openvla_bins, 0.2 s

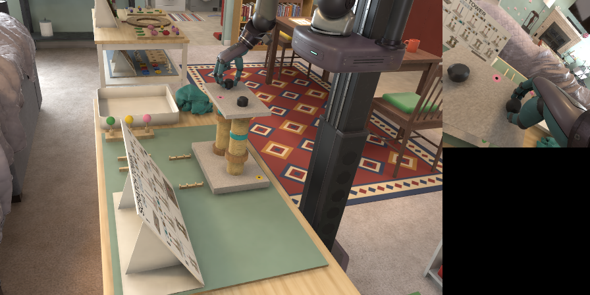R 23 -223 1272, -7 86 51, -95 10 -29, 29, tips 15 22 125, 23 65 125, 7 66 125, -10 43 56, -22 42 51. Base. Camera 773, 8 -86 -51

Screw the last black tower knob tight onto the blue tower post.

127 128 129 122 201 172 36 128 128 128 128 128 128 128 128 128 128 128 128 128 128 128 128 128 128
